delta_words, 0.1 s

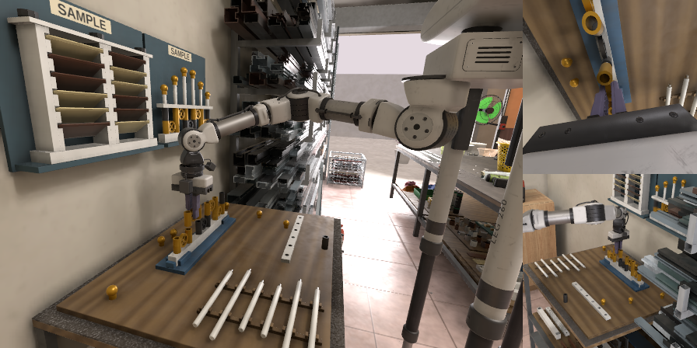R -194 312 743, 0 100 0, 96 0 -27, 8. Base. Camera 447, 1 24 97, 100 -4 0

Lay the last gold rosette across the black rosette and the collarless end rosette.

R down 9 away 1 close 7 B500500500
